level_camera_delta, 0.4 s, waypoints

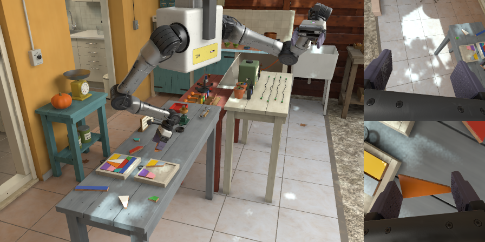R -144 859 1571, -47 87 -15, -30 0 95, 78. L 510 259 1338, -50 57 -65, -78 1 62, 94. Base. Camera 1801, 0 42 91, 100 1 0

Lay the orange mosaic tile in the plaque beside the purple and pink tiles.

R486500389500439500490 L500500500 B500500500
